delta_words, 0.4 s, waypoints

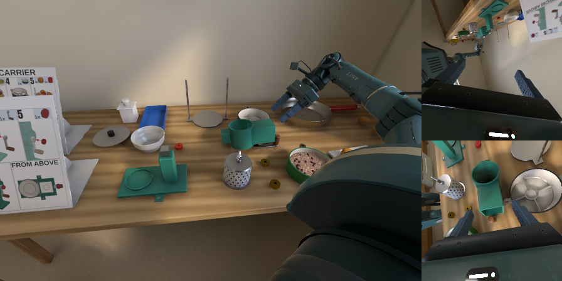R 240 336 571, -67 74 -10, -1 13 99, 85. L -425 172 -10, 60 23 77, -66 -41 63, 110. Base. Head -36 39. Camera 466, 0 63 78, 100 0 0

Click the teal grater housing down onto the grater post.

R left 64 down 69 near 14 tipnear 1 ccw 1 tipleft 1 B500500500
